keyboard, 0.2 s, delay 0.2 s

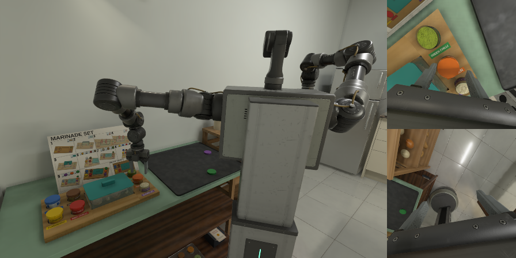R 684 222 1175, 0 100 0, 98 0 -22, 110. L -280 536 929, 0 100 0, 99 0 -11, 66. Base. Camera 1402, 1 30 95, 100 -3 0

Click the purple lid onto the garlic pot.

L> d32 f3 w35 z5
